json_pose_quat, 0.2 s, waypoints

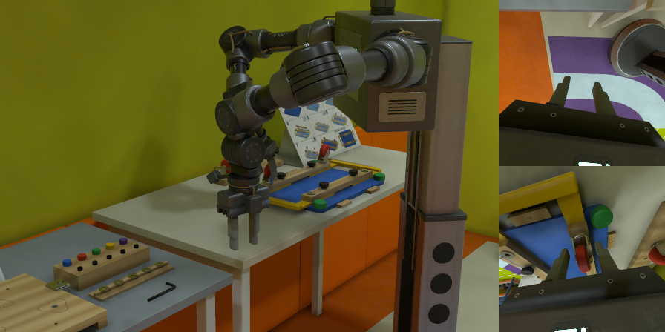R 296 -369 82, -29 -28 -92, 70 -72 0, 48. L 450 361 143, 0 0 -100, -85 -53 0, 43. Base. Camera 602 1794 727, -11 -96 -28, -99 12 0
{"right": {"position": [0.296, -0.369, 0.082], "rotation": [0.078, 0.907, 0.368, -0.189], "gripper": 0.048}, "left": {"position": [0.450, 0.361, 0.143], "rotation": [0.003, -0.874, 0.486, 0.000], "gripper": 0.043}, "base": [0.000, 0.000, 0.000]}

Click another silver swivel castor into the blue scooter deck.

{"right": {"position": [0.305, -0.404, 0.148], "rotation": [0.046, 0.952, 0.252, -0.166]}, "left": {"rotation": [0.003, -0.874, 0.487, 0.001]}, "base": [0.000, 0.000, 0.001]}
